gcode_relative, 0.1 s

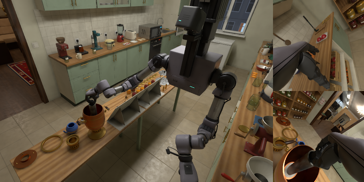R 441 -579 372, -4 -14 -99, 39 -91 12, 29, tips 15 24 124, 22 68 125, 5 67 125, -12 43 56, -28 40 51. L 528 273 334, 4 25 -97, -83 -53 -17, 96, tips 15 12 123, 26 -105 124, 5 -106 125, -16 -106 122, -40 -102 103. Base. Camera 951 281 1117, -65 -51 -55, -64 77 4

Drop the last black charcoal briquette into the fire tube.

T1 G91 G1 X0.0 Y0.0 Z0.0 A0.0 B0.0 C0.0 S30.0
T1 M100 (thumb) 0.0 -1.6 0.0
T1 M100 (index) 0.0 1.1 0.1
T1 M100 (middle) 0.0 1.5 0.0
